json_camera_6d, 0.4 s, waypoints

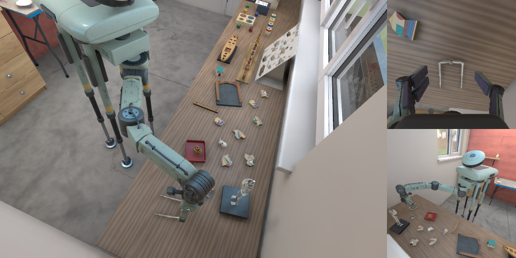R -39 301 821, -24 54 80, -19 79 -59, 98. Base. Camera 1682, 10 -58 -81
{"arm": {"position": [-0.039, 0.301, 0.821], "rotation": [0.952, 0.293, 0.086, -0.189, 0.786, -0.589], "gripper": 0.098}, "base": [0.000, 0.000, 0.000]}

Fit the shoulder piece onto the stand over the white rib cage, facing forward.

{"arm": {"position": [-0.053, 0.335, 0.872], "rotation": [0.954, 0.288, 0.081, -0.188, 0.788, -0.586], "gripper": 0.098}, "base": [0.000, 0.000, 0.000]}
